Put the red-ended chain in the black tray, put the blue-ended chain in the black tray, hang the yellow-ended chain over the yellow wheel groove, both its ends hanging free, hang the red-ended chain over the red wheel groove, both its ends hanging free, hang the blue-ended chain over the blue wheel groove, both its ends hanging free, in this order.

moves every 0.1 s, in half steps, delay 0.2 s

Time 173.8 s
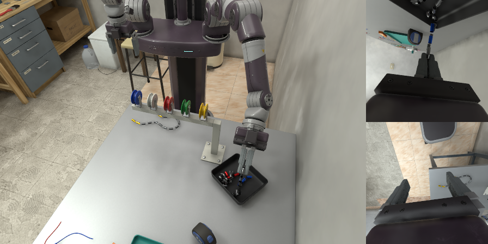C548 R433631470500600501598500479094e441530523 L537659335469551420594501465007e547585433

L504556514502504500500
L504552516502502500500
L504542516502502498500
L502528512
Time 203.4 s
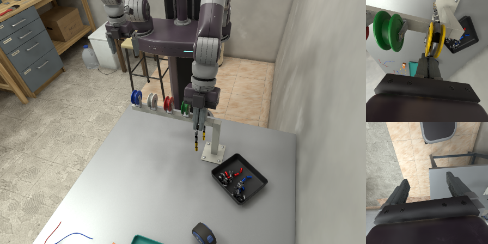C548 R433631470500600501598500479094e441530523 L505636365489595469595500468007e523558447

hold
hold
hold
hold
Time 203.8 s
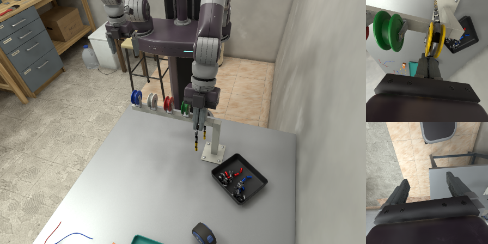C548 R433631470500600501598500479094e441530523 L505636365489595469595500468007e523558447

hold
hold
hold
hold
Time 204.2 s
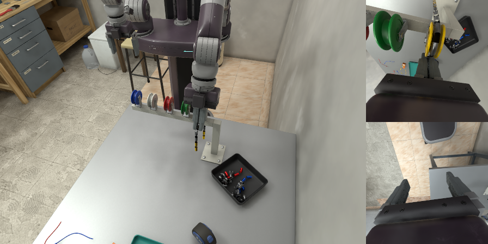C548 R433631470500600501598500479094e441530523 L505636365489595469595500468007e523558447

hold
hold
hold
hold
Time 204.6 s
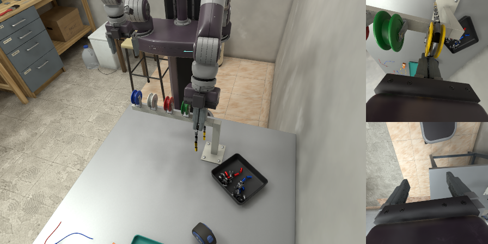C548 R433631470500600501598500479094e441530523 L505636365489595469595500468007e523558447

hold
hold
hold
hold
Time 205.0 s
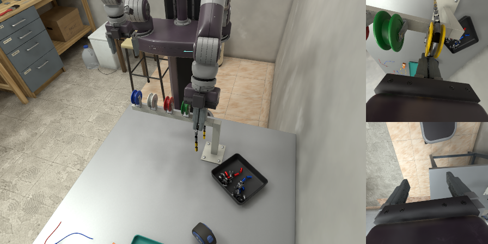C548 R433631470500600501598500479094e441530523 L505636365489595469595500468007e523558447

hold
hold
hold
hold
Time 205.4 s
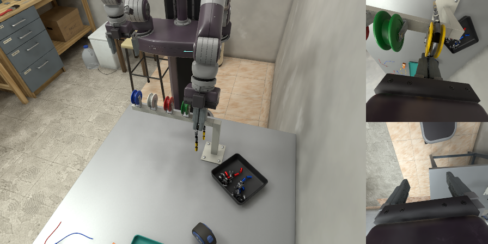C548 R433631470500600501598500479094e441530523 L505636365489595469595500468007e523558447

hold
hold
hold
hold
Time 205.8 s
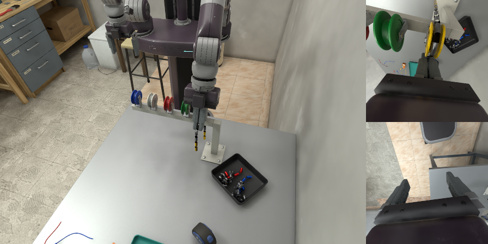C548 R433631470500600501598500479094e441530523 L505636365489595469595500468007e523558447

hold
hold
hold
hold
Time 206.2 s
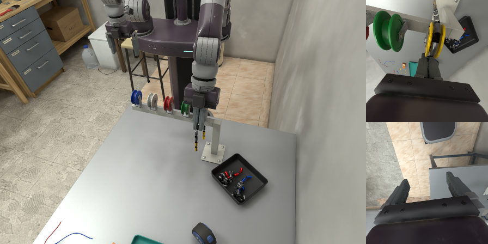C548 R433631470500600501598500479094e441530523 L505636365489595469595500468007e523558447

hold
hold
hold
hold
hold
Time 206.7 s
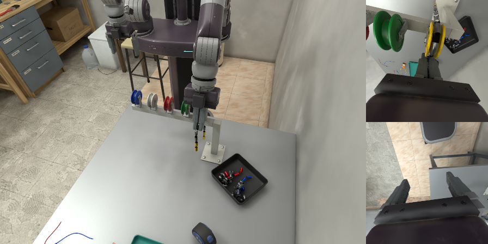C548 R433631470500600501598500479094e441530523 L505636365489595469595500468007e523558447

hold
hold
hold
hold
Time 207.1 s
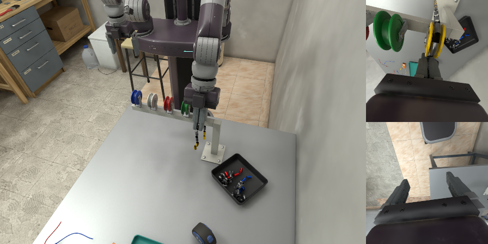C548 R433631470500600501598500479094e441530523 L505636365489595469595500468007e523558447

hold
hold
hold
hold
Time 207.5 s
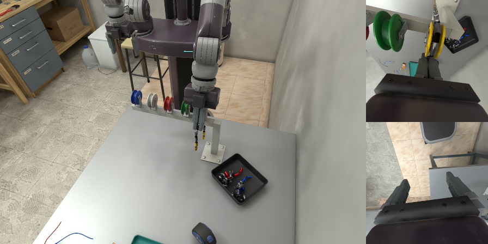C548 R433631470500600501598500479094e441530523 L505636365489595469595500468007e523558447

hold
hold
hold
hold
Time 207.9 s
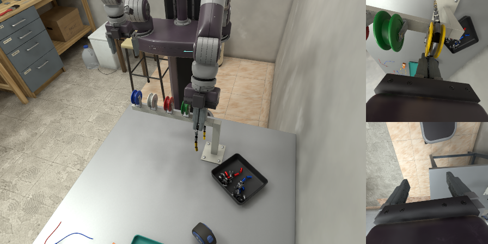C548 R433631470500600501598500479094e441530523 L505636365489595469595500468007e523558447

hold
hold
hold
hold
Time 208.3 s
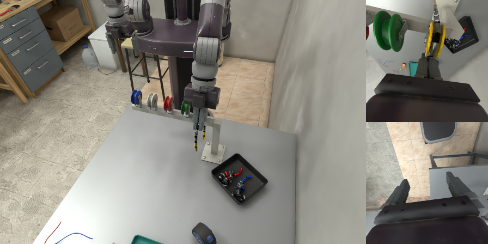C548 R433631470500600501598500479094e441530523 L505636365489595469595500468007e523558447

hold
hold
hold
hold
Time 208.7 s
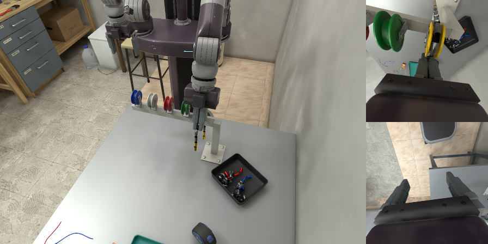C548 R433631470500600501598500479094e441530523 L505636365489595469595500468007e523558447

hold
hold
hold
hold
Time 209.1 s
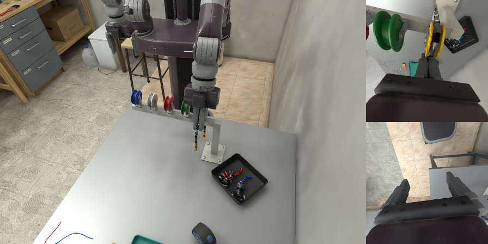C548 R433631470500600501598500479094e441530523 L505636365489595469595500468007e523558447

hold
hold
hold
hold
